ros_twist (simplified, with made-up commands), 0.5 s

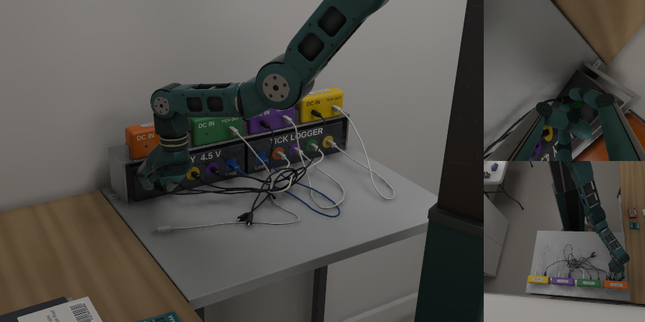R 584 80 866, 55 -17 -82, 78 -24 58, 27, tips 0 29 107, 16 9 152, -16 9 153. Base. Camera -411 1004 1563, 57 -70 -43, -77 -63 0

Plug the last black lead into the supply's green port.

twist: {linear: {x: -0.029, y: 0.000, z: -0.011}, angular: {x: -0.01, y: -0.01, z: 0.00}}
gripper: {position: 0.027}
thumb: {thumb_x: 0.000, thumb_y: 0.002, thumb_z: 0.000}
index: {index_x: 0.000, index_y: 0.000, index_z: 0.000}
middle: {middle_x: 0.000, middle_y: 0.000, middle_z: 0.000}
cmd_vel: {linear: {x: 0.000, y: 0.000}, angular: {z: 0.000}}
